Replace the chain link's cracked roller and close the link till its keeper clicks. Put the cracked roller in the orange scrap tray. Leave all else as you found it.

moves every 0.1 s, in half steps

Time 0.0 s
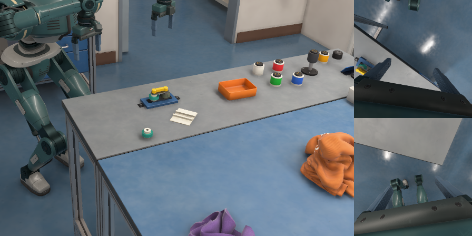C532 R426695672501600500443500418110e364650630 L499685723500600499558500582110e476642793

hold
B502500496
B506500487
B513501474
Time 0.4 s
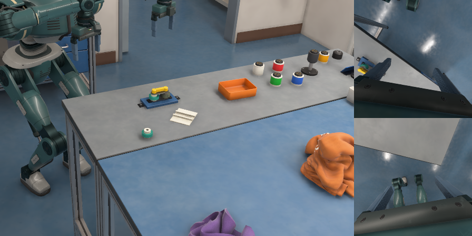C532 R425694670501600500441500419110e363650629 L500685719500600499560501580110e477642791

B520501461
B526501449
B531501439
B534500432
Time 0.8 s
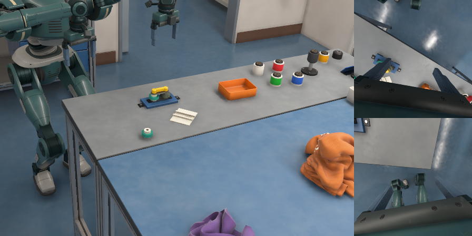C532 R420694654501600500429500429110e354650625 L502685691500600499571500570110e490642769

B537500427
B539500423
B539500422
B538500424
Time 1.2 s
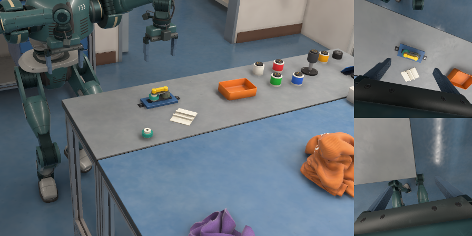C532 R410695634501600500415500447110e338650620 L497685652500600500585500552110e503642731

B536500428
B533501434
B528501443
B523501453
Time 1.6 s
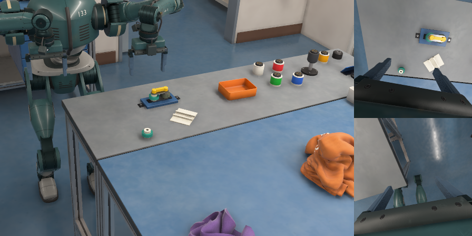C532 R397695619501600500407501463110e324651619 L487685621500600500593500536110e507642695

B518500465
B511500478
B505500490
hold
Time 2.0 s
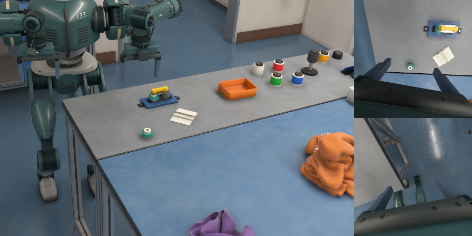C532 R393695615501600500405501469110e318651620 L482685612500600500595500530110e507642682

hold
hold
hold
L506508512500512500460
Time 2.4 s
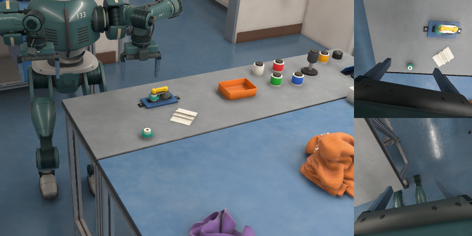C532 R393695616501600500405500469110e318650620 L483685612500600499596500529109e507642682

L510516524500524500460
L517520534500532500460
L517522538500538500460
L519524538502540500460
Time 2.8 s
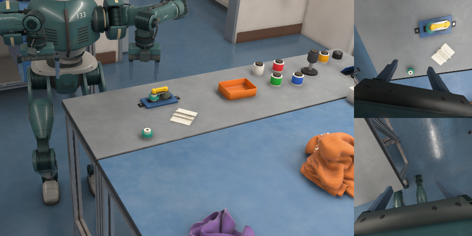C532 R393695616501600500405500469110e318650620 L486689619500600499600500505073e512645688

L519524538502540500460
L519524540500540500460
L517524540500540500500e525514538
L517524540502540500500e523514538
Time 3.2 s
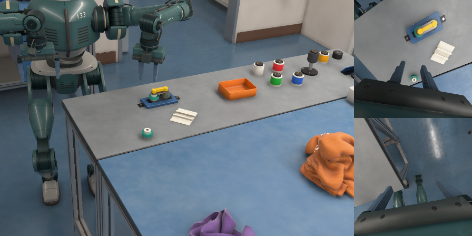C532 R393694616501600500405500469110e318650620 L490695627500600499597500476037e518649695

L519524538502540500500e521516536
L519526538500540500500
L519524538500538500500
L519522540500538500500
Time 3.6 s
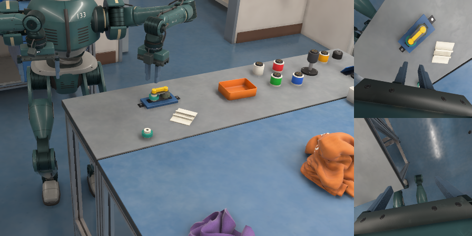C532 R393695616501600500405500469110e318651620 L493700635500600499586499449028e522653703

L519522540502540500500
L517524540502540500500
L517526538500540500500
L519524538500540500500
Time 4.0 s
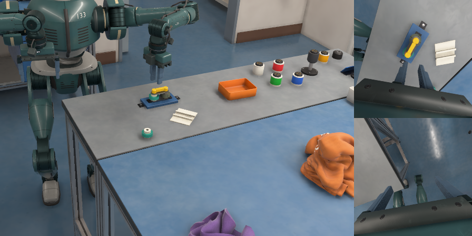C532 R393695616501600500405501469110e318650620 L497705644500600499567499426028e525658711

L519524538500538500500
L517522536502536500500
L515520532502532500500
L508512520500518500500
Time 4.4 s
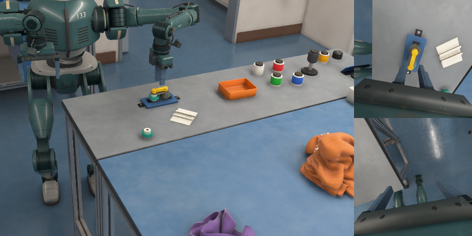C532 R393695616501600500405500469110e318650620 L501709651501600500547500412028e527662719

L504504508
hold
hold
L502518504500504500500
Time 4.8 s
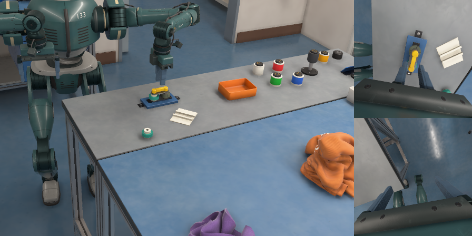C532 R393695616501600500405500469110e318650620 L501710651500600499546499411028e528663721

L504536506500508500500
L504540506e502506512
L502532502
L500524500
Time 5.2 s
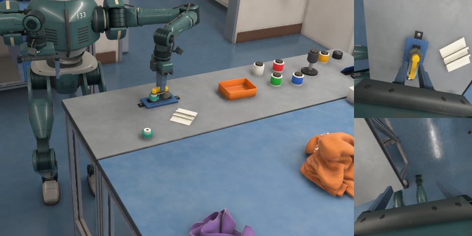C532 R393695616501600500405500469110e318651620 L501717652500600500543499410028e528665722

L500520500
L500512500
hold
hold
L500500500500500500472
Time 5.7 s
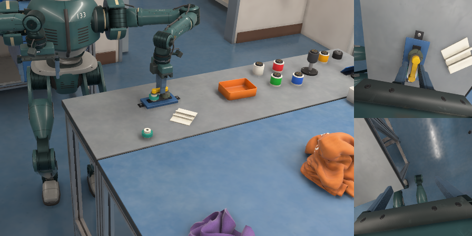C532 R393695616501600500405500469110e318651620 L501720652500600500543499410028e528665722

hold
hold
hold
hold
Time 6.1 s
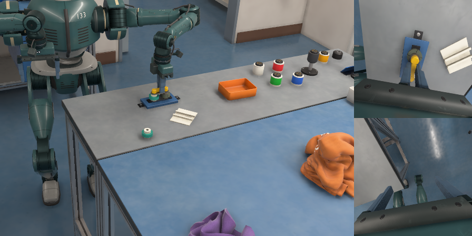C532 R393695615500600500405500469110e318651620 L502720651501600499544499410011e528665722

hold
hold
hold
L500498502500498502500
L500496500500494502500
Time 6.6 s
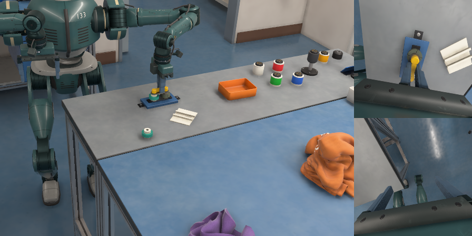C532 R393695616500600500405500469110e318651620 L502720651500600499545499411011e528665722

L500488500
L500482500
L500474500
L498472502
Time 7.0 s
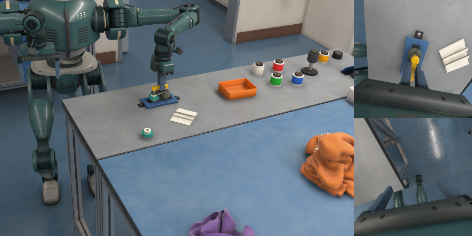C532 R393695616501600500405500469110e318651620 L502716651500600499547499411011e528665722

L482472510
L460474523
L435486541
L421506549
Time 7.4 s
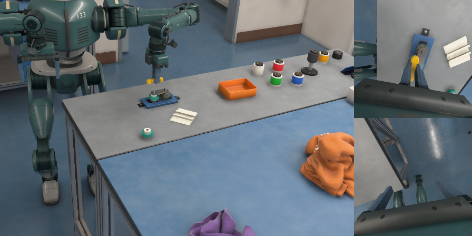C532 R393695616501600500405500469110e318651620 L494711656500600499547499411011e528664723

L429546545502500500500
L449580533e502512496
L474590518e502516496
L492576506e502514498
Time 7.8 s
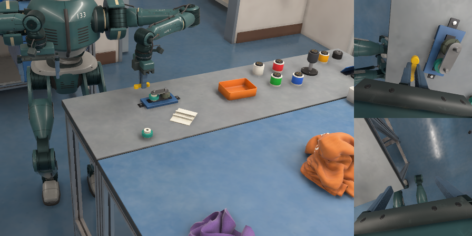C532 R393695616501600500405500469110e318650620 L483725663501600500547499411011e528666722

L498552502e502514498
L500528500e502508500
L500512500
hold
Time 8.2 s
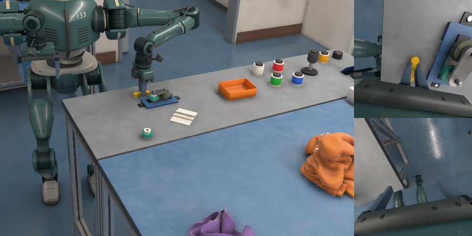C532 R393694616501600500405500469110e318650620 L483732663500600499547499412011e528668722

hold
L500500500500500500513
hold
hold
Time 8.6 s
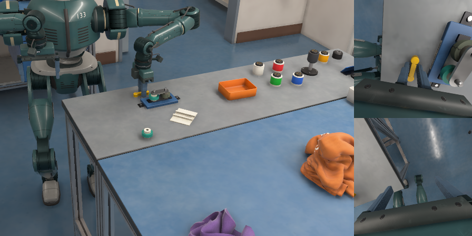C532 R393695616501600500405500469110e318650620 L482732663500600499547499412024e528668722

hold
L500498500
L500478500
L502454498
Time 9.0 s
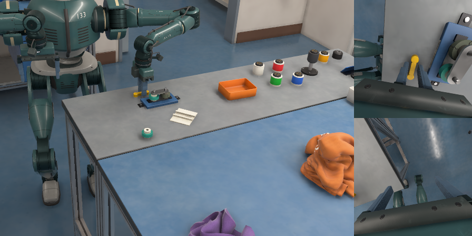C532 R393695616500600500405500469110e318650620 L482729663500600499547499412024e528667722

L502430498
L508418494
L526424482
L545440467500500500518
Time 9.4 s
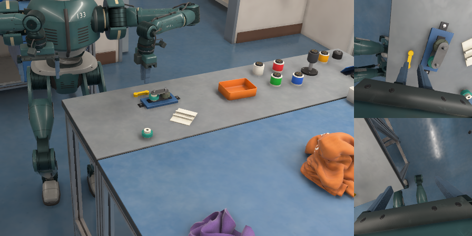C532 R393695616501600500405500469110e318650620 L486713661500600499547499412024e528664723

L561468459
L567496455
L559524461e500502492
L543542469e500502492
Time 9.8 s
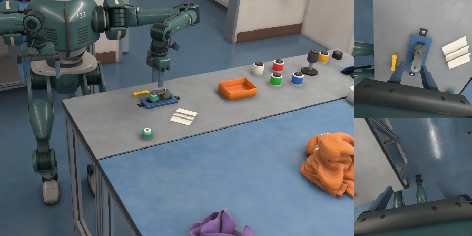C532 R393695616501600500405500469110e318650620 L499714652500600500547500412042e528664722

L524546484
L508540494
L502524500
hold
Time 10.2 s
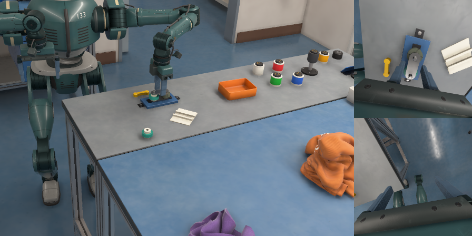C532 R393695616501600500405500469110e318650620 L501721651500600499547499412042e528665721

hold
L498500500500500500460
L498500500500500500460
L500500500500500500460
L500500500500500500467
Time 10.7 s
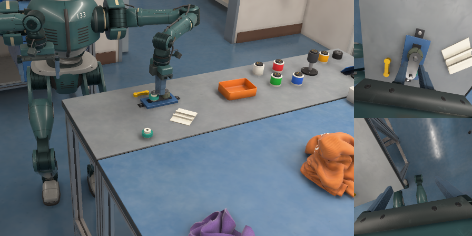C532 R393695616501600500405500469110e318651620 L501721651500600499547499412027e528665721

hold
hold
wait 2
L500482500
L502464502
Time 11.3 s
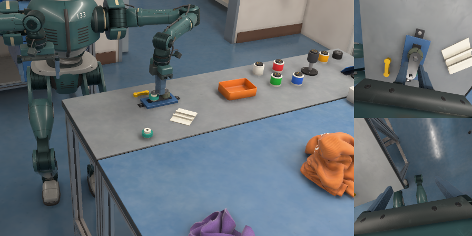C532 R393695616500600500405500469110e318651620 L501719651500600499547499412026e528665721

L502456522
L503462548
L503480576
L506504592
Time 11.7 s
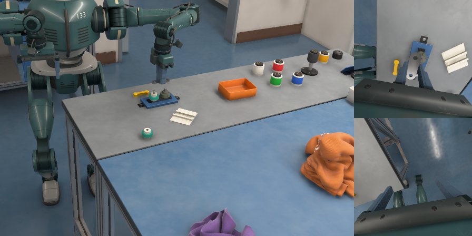C532 R393695616501600500405500469110e318651620 L501712660500600499547499412026e528667730

L505544582
L503576560
L501586532
L500572512
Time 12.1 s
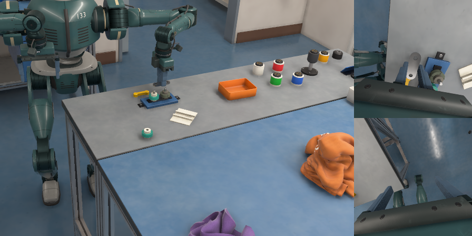C532 R393695616501600500405500469110e318651620 L502725673500600499547499412026e526674744

L500548502
L500528500
L500512500
hold
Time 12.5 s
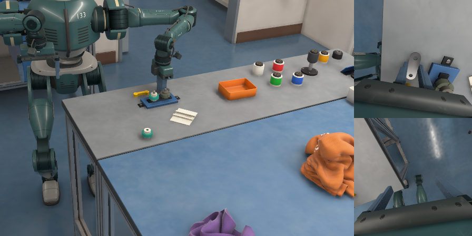C532 R393695616501600500405500469110e318650620 L502732673500600499547499412026e526675745

hold
L500502500500500500511
hold
hold
hold
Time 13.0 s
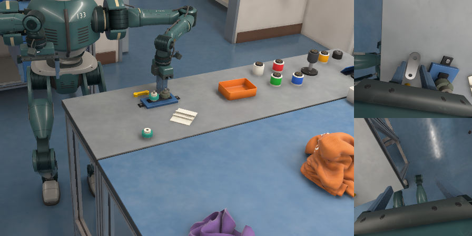C532 R393695616501600500405500469110e318651620 L502732673500600499547499412037e526675745

L500496502
L500482502
L500456500
L500428498
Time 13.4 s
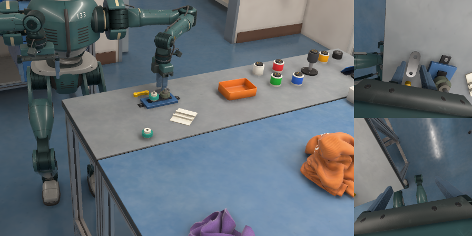C532 R393695616500600500405500469110e318651620 L502728673500600499547499412037e526675745

L504416488
L507418468
L511440446502500500519e509466442
L515470428e507458428
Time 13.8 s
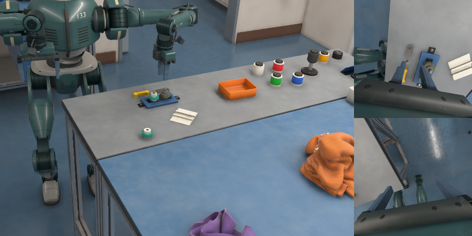C532 R393694616500600500405500469110e318650620 L503712667500600499547499412040e527670737

L517504426
L515532436
L509556458
L504572482498500500500
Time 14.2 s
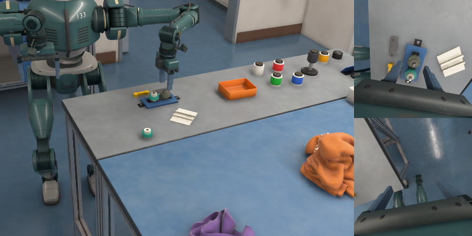C532 R393695616500600500405500469110e318650620 L506717654500600500547500412056e528666726

L502566498
L500542502
L500520500
hold
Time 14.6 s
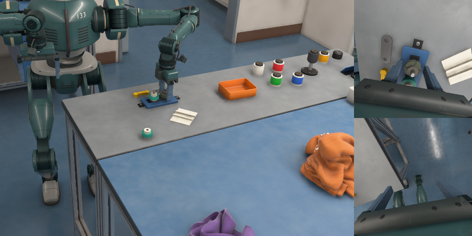C532 R393695616501600500405500469110e318650620 L506726654500600500547500412056e528668726

hold
L500500500500500500460
L500500500500500500460
L500500500500500500460
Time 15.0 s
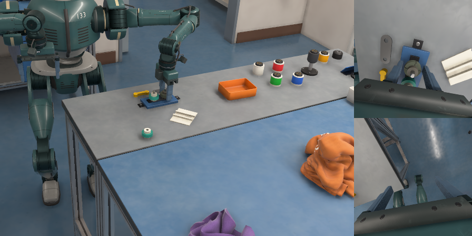C532 R393695616501600500405500469110e318651620 L507727654500600500547500412047e528668726

L500500500500500500460
L500500500500500500460
hold
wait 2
L500478500
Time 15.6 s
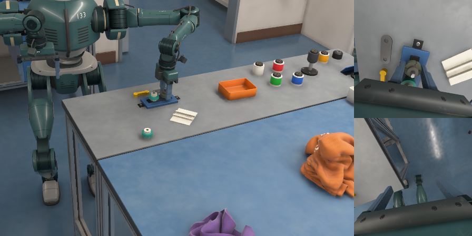C532 R393695616501600500405500469110e318651620 L507727654500600500547500412040e528668726

L500456498
L500438498
L504434500
L522444506
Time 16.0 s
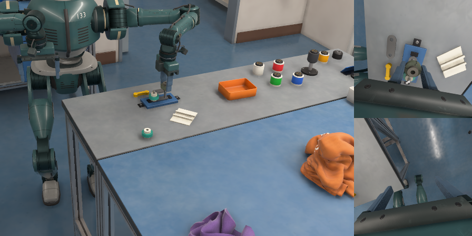C532 R393695616501600500405500469110e318651620 L507715654500600500547500412040e528666726

L546462513
L572482521
L593494528
L605500532
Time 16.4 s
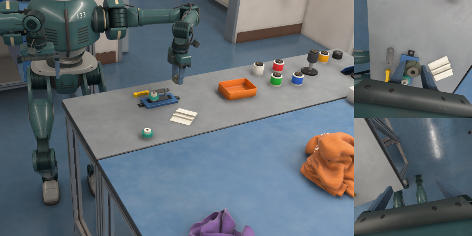C532 R393695616501600500405500469110e318651620 L521710658500600500547500412040e528668732

L609500534
L611500534
L613500534
L615500534
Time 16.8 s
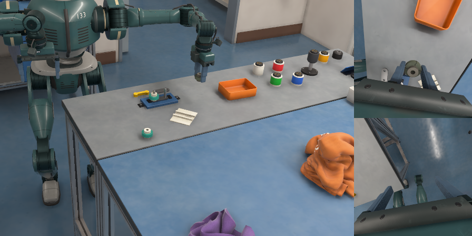C532 R393695616501600500405500469110e318651620 L544710666499600499547500412040e527671737

L613500534
L613500534e500490490
L611500532e500484480
L603502530e502484474
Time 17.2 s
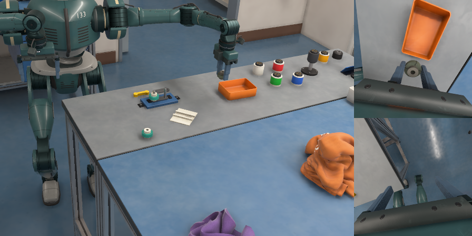C532 R393694616501600500405500469110e318650620 L567710673499600500547500412040e528669735

L590508526
L566518519
L544528511
L522524504
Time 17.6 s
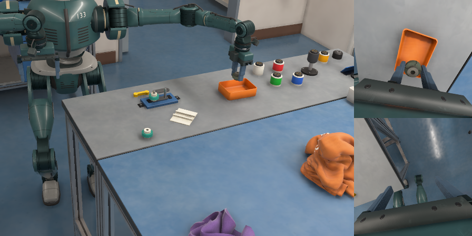C532 R393695616501600500405500469110e318650620 L582714678499600499547500412040e528668730

L506514500500500498500
L500506498
hold
hold
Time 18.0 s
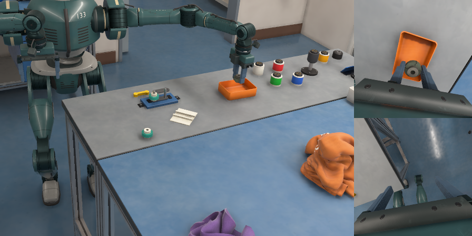C532 R393695616501600500405500469110e318650620 L583716678500600499547499412040e528668729

hold
L504510504
L506524508
L506548508
L502566504
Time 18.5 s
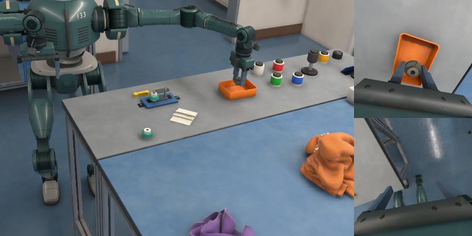C532 R393695616501600500405500469110e318650620 L584721679500600499547500412040e528670730

L500556502
L500534500
L500514498
hold
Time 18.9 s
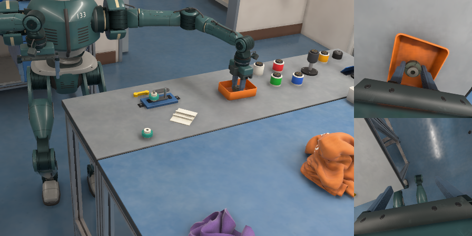C532 R393695616501600500405500469110e318650620 L584730679500600499547500412040e528672730

hold
hold
L500500500500500500510
L500500500500500500508
hold
